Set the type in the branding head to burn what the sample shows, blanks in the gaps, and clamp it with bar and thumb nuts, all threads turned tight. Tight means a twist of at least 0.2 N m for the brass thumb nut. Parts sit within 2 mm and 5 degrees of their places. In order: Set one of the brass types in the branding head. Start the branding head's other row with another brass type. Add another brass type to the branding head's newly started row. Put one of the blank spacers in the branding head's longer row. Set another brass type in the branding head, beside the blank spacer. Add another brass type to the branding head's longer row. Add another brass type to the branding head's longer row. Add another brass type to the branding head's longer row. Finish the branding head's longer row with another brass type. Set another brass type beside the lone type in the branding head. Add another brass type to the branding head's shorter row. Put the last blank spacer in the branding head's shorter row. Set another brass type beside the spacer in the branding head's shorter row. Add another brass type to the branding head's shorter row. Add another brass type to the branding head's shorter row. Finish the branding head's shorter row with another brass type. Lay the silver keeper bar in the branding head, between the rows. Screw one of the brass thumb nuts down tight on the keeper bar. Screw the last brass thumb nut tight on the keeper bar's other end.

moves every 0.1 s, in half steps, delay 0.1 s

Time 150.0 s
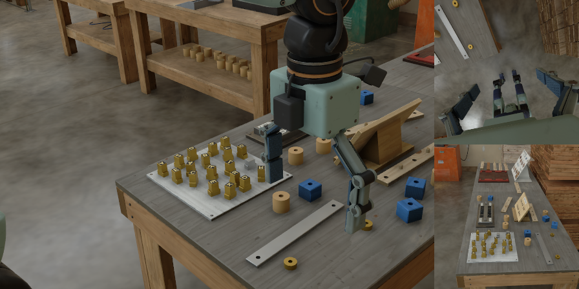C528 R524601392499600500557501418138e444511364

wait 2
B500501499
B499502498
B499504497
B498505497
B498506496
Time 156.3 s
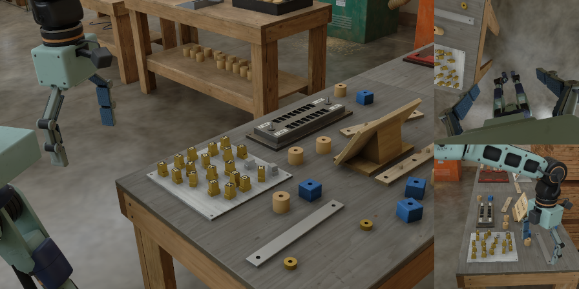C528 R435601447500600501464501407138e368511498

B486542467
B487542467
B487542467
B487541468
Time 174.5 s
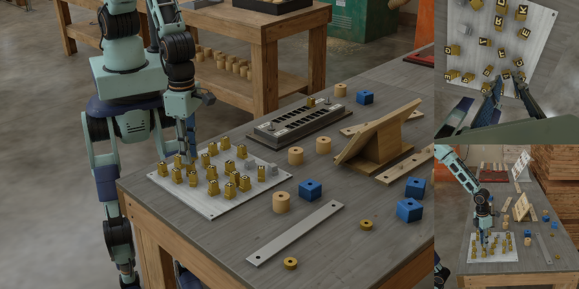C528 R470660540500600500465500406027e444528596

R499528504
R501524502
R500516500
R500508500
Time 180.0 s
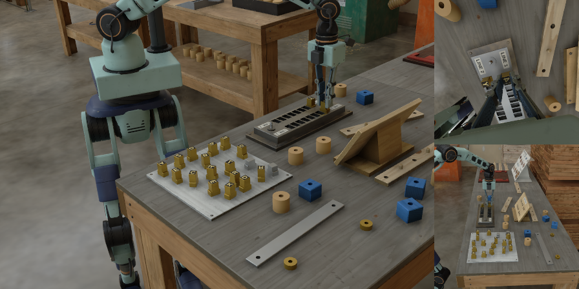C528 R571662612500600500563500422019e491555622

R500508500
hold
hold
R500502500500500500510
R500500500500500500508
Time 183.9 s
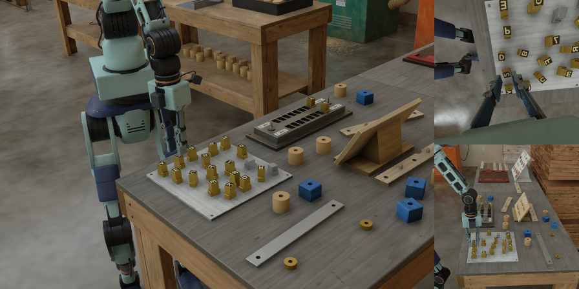C528 R460660551500600500574500433027e431523598

hold
hold
R502512499
R502526499
R502530499
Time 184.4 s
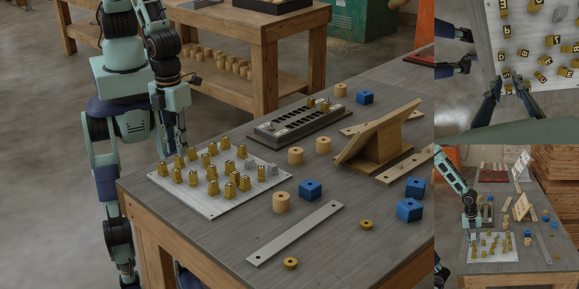C528 R461662551500600500574500433027e431524598

R502524499
R500516500
R500508500
hold
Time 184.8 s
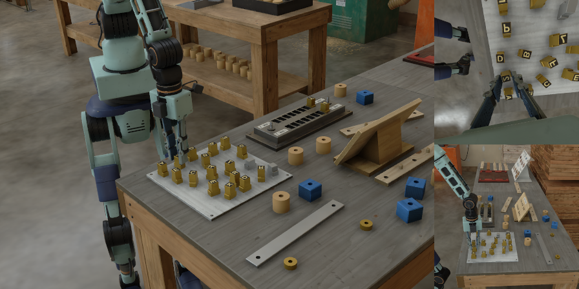C528 R461667551500600500574500433027e433526594

hold
R500500500500500500486
hold
hold
hold
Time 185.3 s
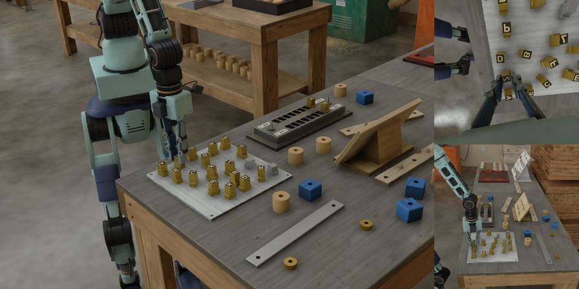C528 R461667551500600500574500433020e433526594

hold
R500500500500500500492
hold
hold
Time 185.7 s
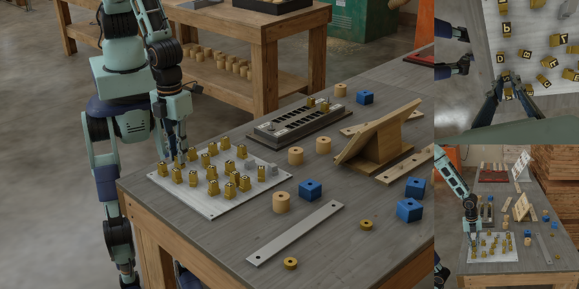C528 R461667551500600500574500433019e433526594

R500490500
R500478500
R500458500
R504442501
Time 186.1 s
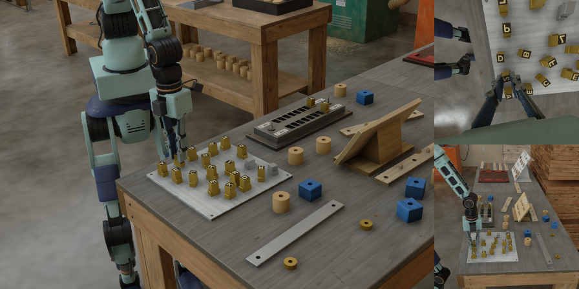C528 R461665551500600500574500433019e432525596

R520432511
R539432522
R571454538501502502500
R598478554501504502500
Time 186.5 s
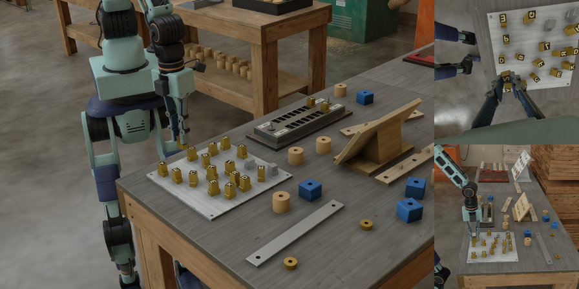C528 R465651553500600500574500433019e430519605

R610494559500506500500
R611498563501506498500
R608500561501506498500
R608500561
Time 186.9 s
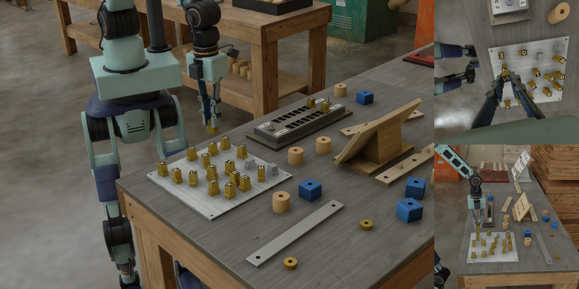C528 R488648565500600500571500430019e439520609

R610498561500504500500
R610498561499506498500
R611498563499506498500
R611498563501504498500
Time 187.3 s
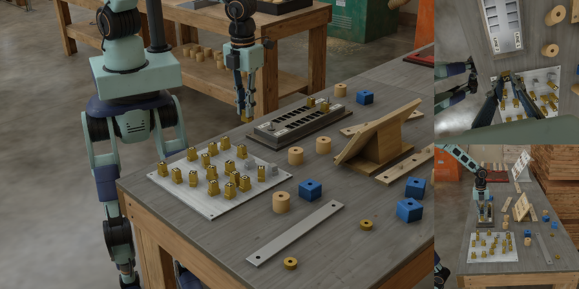C528 R511648578499600500569500427019e451523610

R610498561502504499500
R608500559499506498500
R608500561499506498500
R609500563499504498500
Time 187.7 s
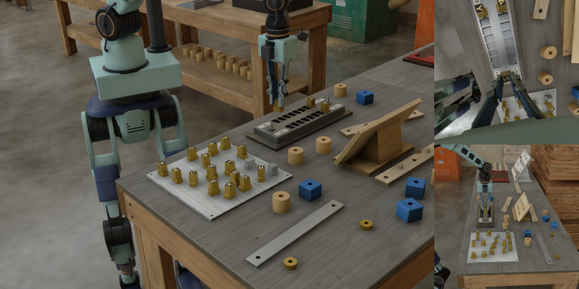C528 R535648592499600500566501425019e465530613

R608502561499504498500
R603504557499504498500
R579516545
R552530529
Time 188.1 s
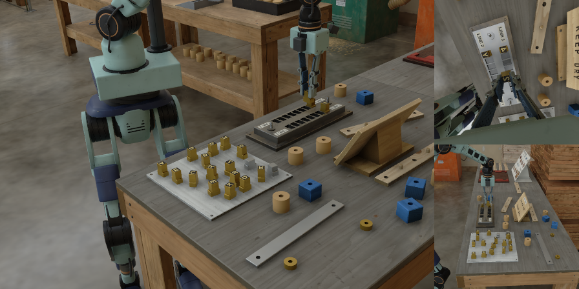C528 R559648605499600500563501422019e481542618

R524536512
R507534502501500498500
R499530498
R499524498
